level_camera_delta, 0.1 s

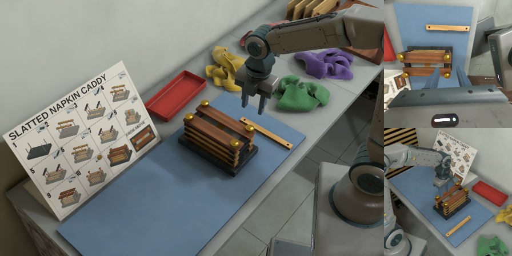R 174 857 887, 0 100 0, 83 0 -56, 42. Base. Camera 1091, 0 73 68, 100 0 0

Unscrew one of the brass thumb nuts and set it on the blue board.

R501521504500555501500 B500500500
